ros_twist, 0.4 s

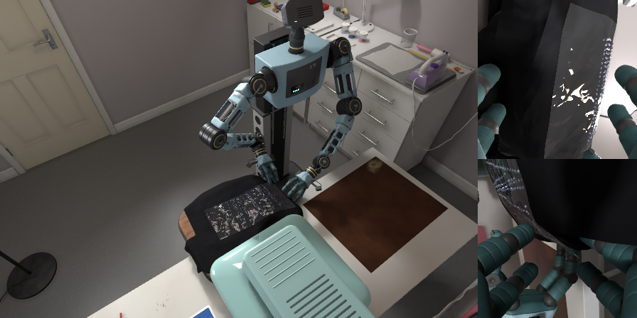R 272 -286 816, 87 -17 -45, -45 9 -89, 33, tips 19 -25 131, 19 24 131, -19 25 131, -19 -25 131. L 376 -265 802, 12 -94 -31, 4 -30 95, 89, tips 19 53 131, 19 -53 131, -19 -53 130, -19 53 131. Camera 995 -825 1991, -59 31 -74, 53 85 -7

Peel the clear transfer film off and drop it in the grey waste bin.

right_twist: {linear: {x: 0.000, y: 0.000, z: 0.000}, angular: {x: 0.00, y: 0.00, z: 0.00}}
right_gripper: {position: 0.034}
right_thumb: {thumb_x: 0.000, thumb_y: 0.000, thumb_z: 0.000}
right_index: {index_x: 0.000, index_y: 0.000, index_z: 0.000}
right_middle: {middle_x: 0.000, middle_y: 0.000, middle_z: 0.000}
right_ring: {ring_x: 0.000, ring_y: 0.000, ring_z: 0.000}
left_twist: {linear: {x: 0.000, y: 0.000, z: 0.000}, angular: {x: 0.00, y: 0.00, z: 0.00}}
left_gripper: {position: 0.107}
left_thumb: {thumb_x: 0.000, thumb_y: 0.000, thumb_z: 0.000}
left_index: {index_x: 0.000, index_y: 0.000, index_z: 0.000}
left_middle: {middle_x: 0.000, middle_y: 0.002, middle_z: 0.003}
left_ring: {ring_x: 0.000, ring_y: 0.000, ring_z: 0.000}
